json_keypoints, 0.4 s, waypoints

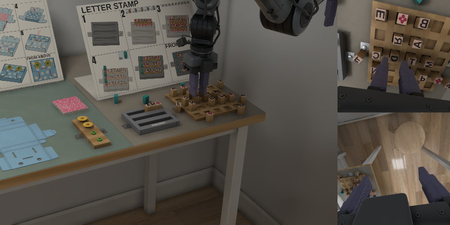R 617 -31 317, 0 0 -100, 0 -100 0, 94. L 357 254 56, 0 0 -100, 100 0 0, 24. Base. Camera -544 -1035 794, 47 75 -46, 86 -50 5
{"right": {"points": [617.1, -31.2, 436.7, 617.1, 25.8, 316.7, 617.1, -88.2, 316.7]}, "left": {"points": [357.7, 253.9, 176.2, 379.2, 254.1, 56.1, 335.4, 254.1, 56.3]}, "base": [0.0, 0.0, 0.000]}

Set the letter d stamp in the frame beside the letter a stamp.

{"right": {"points": [617.1, -31.1, 436.7, 617.1, 25.9, 316.7, 617.1, -88.1, 316.7]}, "left": {"points": [357.0, 254.5, 158.5, 378.5, 254.5, 38.4, 334.7, 255.0, 38.6]}, "base": [-0.1, 0.1, 0.000]}
